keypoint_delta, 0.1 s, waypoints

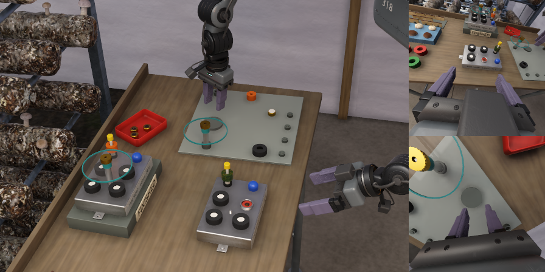R -18 1035 1498, -8 100 1, -73 -6 68, 38. L 195 949 1005, -81 50 30, 35 0 94, 94. Base. Camera 1111, -3 61 79, 100 5 0

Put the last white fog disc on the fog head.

R599510510502500500502500500 L500499500 B500500500
